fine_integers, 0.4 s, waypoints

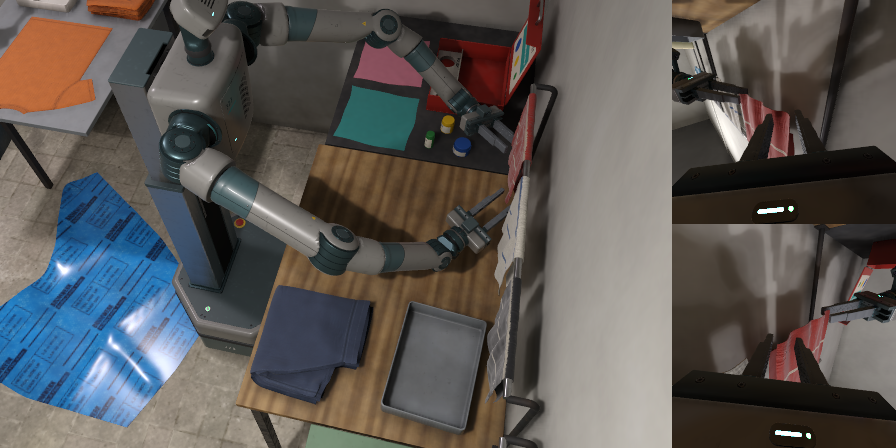R 884 -17 1023, 64 75 16, -77 62 14, 40. L 882 187 1015, 65 -75 16, 76 63 -14, 40. Base. Camera 676 -1079 2436, -14 53 -84, 97 22 -2
88353,-1651,102320,-5199,13699,8294,4036,88178,18689,101516,5118,13674,-8195,4027,0,0,0

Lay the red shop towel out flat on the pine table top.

88379,-1587,102258,-5144,13732,8282,3036,88200,18743,101471,5092,13656,-8239,3027,38,83,0
